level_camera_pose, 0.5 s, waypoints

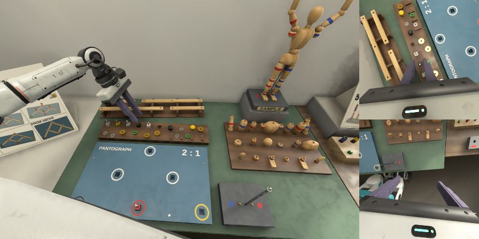R 387 265 30, 0 100 0, 96 0 -28, 128. L -182 473 420, 37 92 -12, -28 -1 -96, 27. Base. Head 16 50. Camera 565, 0 76 65, 100 0 0
R597566257500600500596500472128 L454618355537592488472499404027 B500500500 E500500

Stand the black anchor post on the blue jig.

L454628355536593489472500404027
